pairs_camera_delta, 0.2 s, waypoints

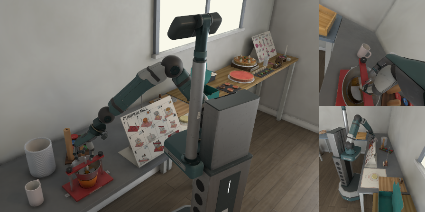R -345 241 1363, -1 93 38, -99 4 -11, 24, tips 15 19 125, 15 74 126, 7 43 74. Base. Camera 1039, 2 -87 -48

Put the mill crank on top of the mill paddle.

position x=+0 y=-10 z=-6 rotation rx=+0.1 ry=+0.1 rz=+0.2 grip=+1 thumb thumb_x=+1 thumb_y=-1 thumb_z=+0 index index_x=+0 index_y=+0 index_z=+0 middle middle_x=+0 middle_y=+0 middle_z=+0 | base forward=+0 left=+0 turn_left=+0.0
